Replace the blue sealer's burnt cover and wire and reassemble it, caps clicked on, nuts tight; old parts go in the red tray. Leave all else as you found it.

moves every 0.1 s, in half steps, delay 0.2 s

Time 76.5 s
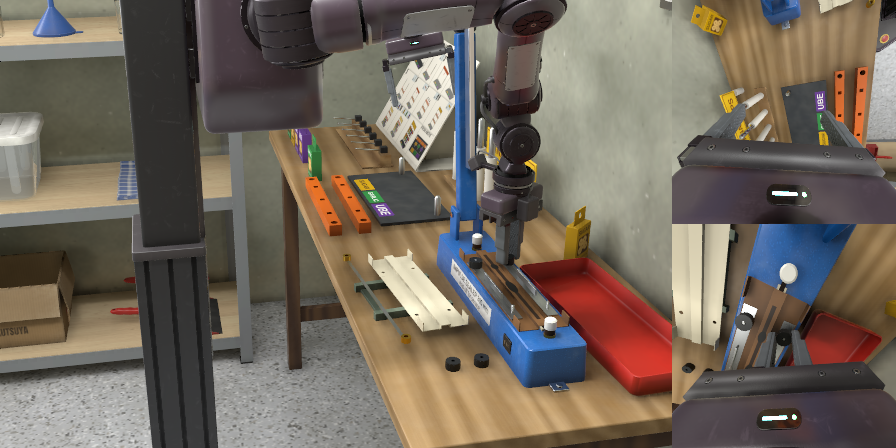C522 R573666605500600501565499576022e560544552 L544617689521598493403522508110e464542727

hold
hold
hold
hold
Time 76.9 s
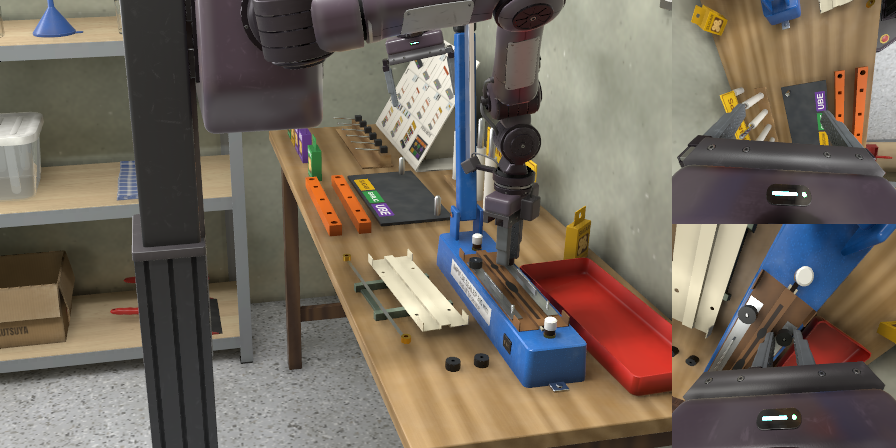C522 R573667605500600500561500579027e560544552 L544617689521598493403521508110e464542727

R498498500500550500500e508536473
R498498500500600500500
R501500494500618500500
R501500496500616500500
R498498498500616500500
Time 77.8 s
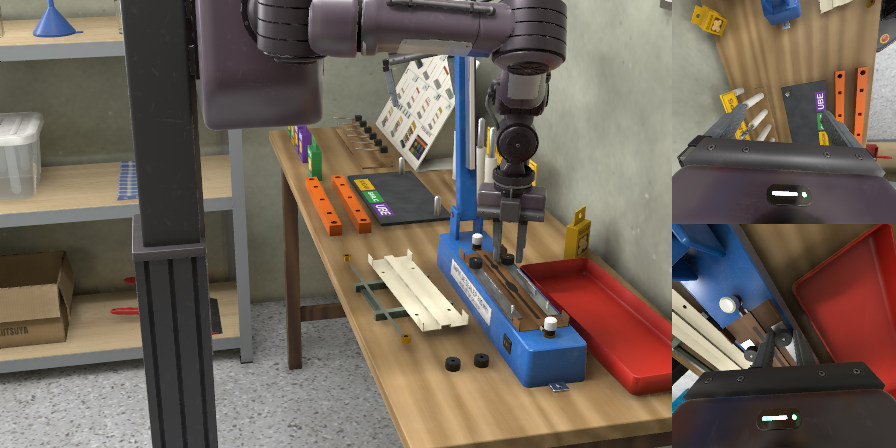C522 R573666605500600500589500454027e560560541 L544617689521598493403522508110e464541727

R498498498500616500500e498520500
R498500500498616500500
R498498500498616500500
R496498498500618500500
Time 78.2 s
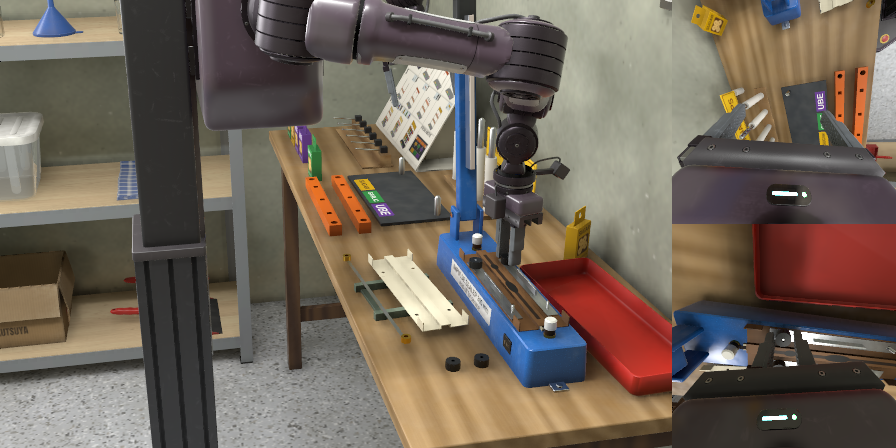C522 R573666604500600500519500402027e560566540 L544617689521598493403522508110e464542727

R499500496500618498500
R498500498500616500500e496516499
R498500498500616500500e499500504
R500498500500618500500e499500504
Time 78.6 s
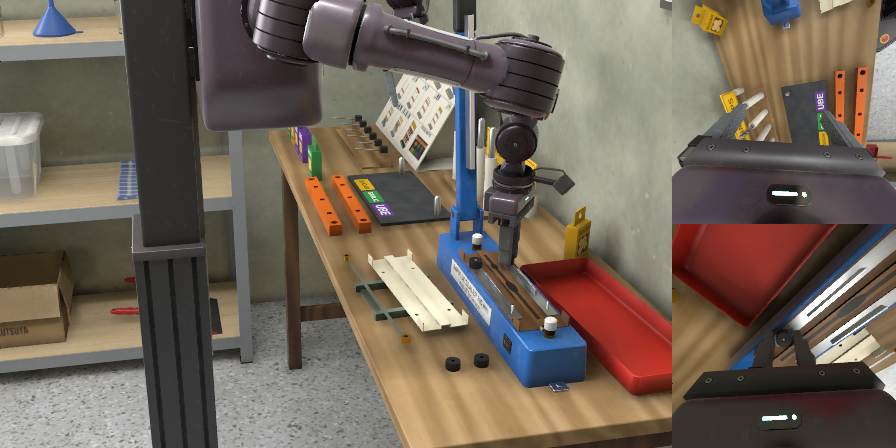C522 R573667605500600499435499424027e558572537 L544617689521598493403522508110e464542727

R498498500500618500500e501498504
R498498498500616500500e500502500
R498498498500616500500e500500502
R498500498500618500500e500498502
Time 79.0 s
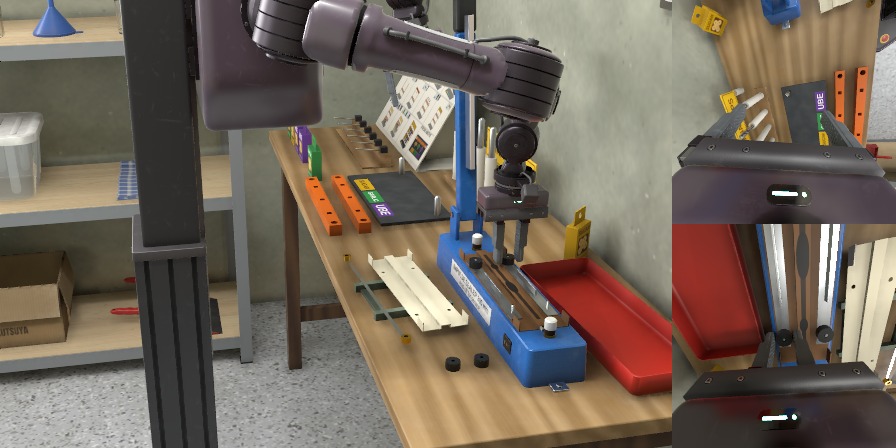C522 R573667605499600500400499503027e558572537 L544617689521598493403522508110e464542727

R498498498500618500500e500502502
R498498498500618500500
R498498498500610500473e494520497
R496500498500568500500
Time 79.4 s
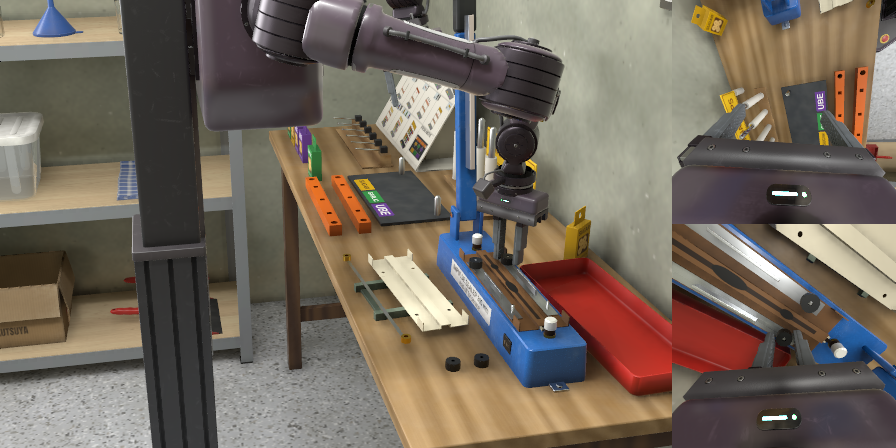C522 R573666605500600500440499580027e558573537 L544617689521598493403522508110e464542727

hold
hold
hold
hold
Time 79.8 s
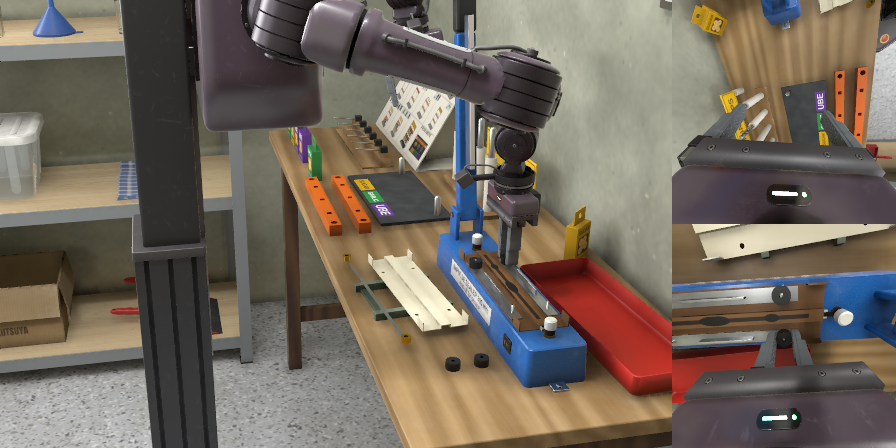C522 R573666605500600500478500598021e557574536 L544617689521598493403522508110e464542727

R498498498500492500500
R498498498500450500500
R498498498500406500500
R498498498500386500500e509472511
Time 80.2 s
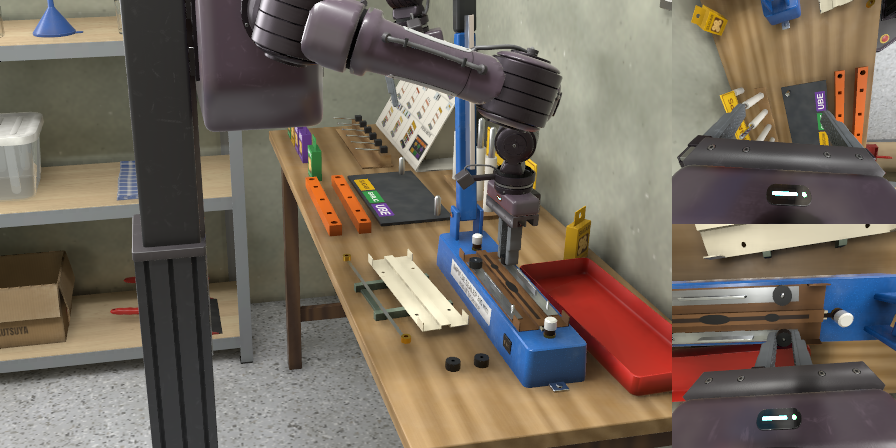C522 R573666605500600500453500588021e557574537 L544617689521598493403522508110e464542727

R498498498500384500500
R498498498500384500500
R498498498500382500500e508466519
R498498498500382500500
